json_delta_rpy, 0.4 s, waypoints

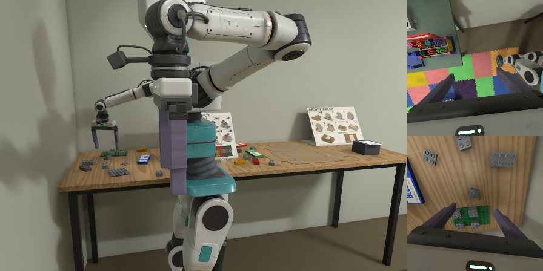R 395 -661 850, -6 -19 -98, 94 -33 1, 116. L 186 597 1091, 0 0 -100, 0 -100 0, 128. Base. Camera 253 1076 1257, -25 -95 -20, -97 25 1

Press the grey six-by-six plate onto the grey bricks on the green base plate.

{"right": {"position": {"x": -9.5, "y": 165.0, "z": -1.9}, "rotation": {"roll": 5.4, "pitch": -1.5, "yaw": -26.6}}, "left": {"position": {"x": 0.1, "y": 0.0, "z": -0.1}}, "base": {"forward": -0.2, "left": 0.0, "turn_left": 0.0}}
